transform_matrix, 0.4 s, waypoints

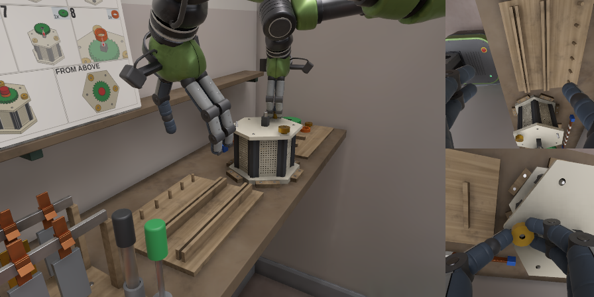R 528 13 140, 0 4 -100, -33 94 4, 14, tips 0 -15 143, 12 15 146, -12 17 146. L 474 403 202, -3 -21 -98, 99 -14 0, 99, tips 0 59 146, 12 -58 147, -12 -57 147. Base. Camera 175 740 351, 55 -75 -36, -81 -58 -3
right matrix: -0.945 -0.327 -0.005 0.528 -0.327 0.944 0.038 0.013 -0.008 0.038 -0.999 0.140; gripper: 0.014; thumb: 0.000 -0.015 0.143; index: 0.012 0.015 0.146; middle: -0.012 0.017 0.146
left matrix: 0.140 0.990 -0.031 0.474 0.967 -0.143 -0.209 0.403 -0.211 0.000 -0.977 0.202; gripper: 0.099; thumb: 0.000 0.059 0.146; index: 0.012 -0.058 0.147; middle: -0.012 -0.057 0.147
base: 0.000 0.000 0.000

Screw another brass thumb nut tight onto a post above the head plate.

right matrix: -0.738 0.675 0.021 0.526 0.675 0.737 0.027 0.013 0.003 0.034 -0.999 0.140; gripper: 0.000; thumb: 0.000 0.009 0.130; index: 0.012 -0.006 0.137; middle: -0.012 -0.005 0.136
left matrix: 0.140 0.990 -0.030 0.475 0.967 -0.143 -0.209 0.402 -0.211 0.000 -0.977 0.202; gripper: 0.100; middle: -0.012 -0.058 0.147
